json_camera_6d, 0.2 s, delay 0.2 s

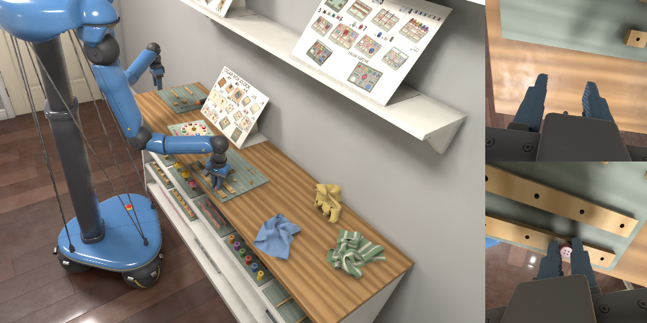R -112 106 1522, -9 78 62, 92 30 -24, 15. L -500 -447 2051, -5 75 66, 55 58 -61, 44. Base. Camera 1862, 10 -78 -61
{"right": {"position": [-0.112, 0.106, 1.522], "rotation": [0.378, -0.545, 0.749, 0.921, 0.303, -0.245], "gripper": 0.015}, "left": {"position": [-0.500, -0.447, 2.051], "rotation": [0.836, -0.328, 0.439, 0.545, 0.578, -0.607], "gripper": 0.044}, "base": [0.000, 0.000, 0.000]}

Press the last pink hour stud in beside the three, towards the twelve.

{"right": {"position": [-0.111, 0.095, 1.513], "rotation": [0.378, -0.545, 0.748, 0.921, 0.302, -0.246], "gripper": 0.000}, "left": {"position": [-0.500, -0.447, 2.051], "rotation": [0.836, -0.328, 0.439, 0.545, 0.578, -0.607], "gripper": 0.044}, "base": [0.000, 0.000, 0.000]}
